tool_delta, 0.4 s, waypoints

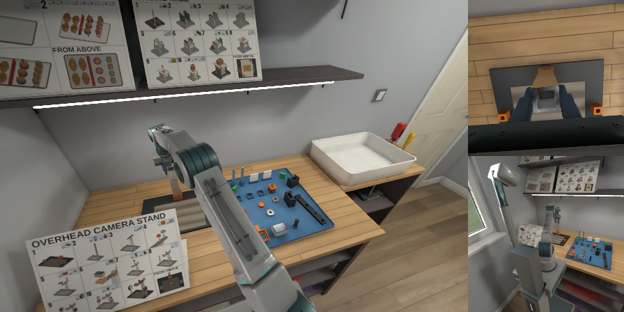R -302 579 667, -3 99 14, 96 -1 27, 36. Base. Camera 775, 0 59 81, 100 0 0

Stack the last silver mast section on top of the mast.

R500500502500500500464 B500500500
